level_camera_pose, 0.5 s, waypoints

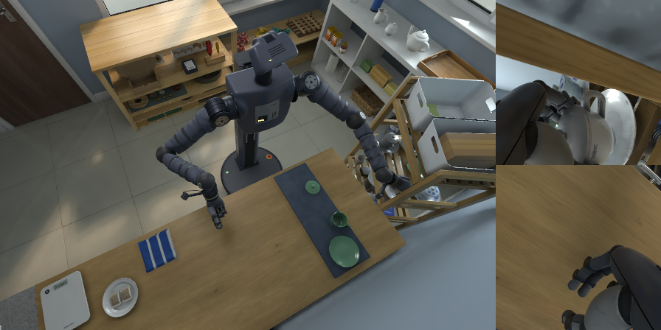R -118 1050 234, 36 33 -87, -13 94 30, 24, tips 15 27 124, 24 66 125, 6 66 126, -10 40 66, -22 39 59. L 807 1170 467, 35 88 33, -87 17 47, 72, tips 15 -6 125, 21 -96 127, 4 -90 126, -12 -90 122, -28 -90 109. Base. Camera 1201, 1 89 45, 100 -1 0
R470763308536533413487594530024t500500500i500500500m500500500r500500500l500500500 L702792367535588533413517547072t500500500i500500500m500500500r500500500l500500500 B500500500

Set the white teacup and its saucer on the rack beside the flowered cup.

Rm500501500r500500499 L709792366535588533413517547057t499481499i499502501m500512498r501503500l500499499
